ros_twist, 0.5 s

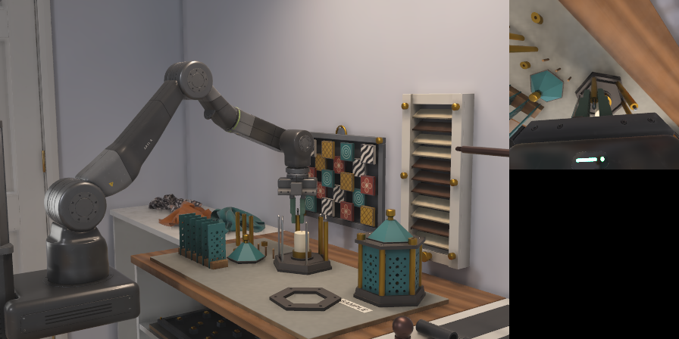R 700 -27 954, 0 0 -100, 75 -66 0, 13. Base. Camera -364 -1486 1325, 53 84 -12, 85 -53 -1

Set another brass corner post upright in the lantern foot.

twist: {linear: {x: 0.000, y: 0.000, z: 0.000}, angular: {x: 0.00, y: 0.00, z: 0.00}}
gripper: {position: 0.030}
cmd_vel: {linear: {x: 0.000, y: 0.000}, angular: {z: 0.000}}
